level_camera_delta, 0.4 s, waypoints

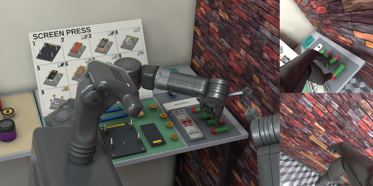R 378 774 792, 0 100 0, 94 0 34, 96, tips 15 -12 123, 21 106 124, 4 106 125, -13 107 122, -28 104 102. L 288 958 1303, 10 99 4, 5 3 -100, 22, tips 15 -28 125, 24 -65 126, 6 -66 125, -10 -40 66, -21 -39 60. Base. Camera 1017, 1 55 84, 100 -1 0

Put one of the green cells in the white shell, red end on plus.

R501501500 L519514496497469499520t500510500i500490500m500491500r500500500l500500500
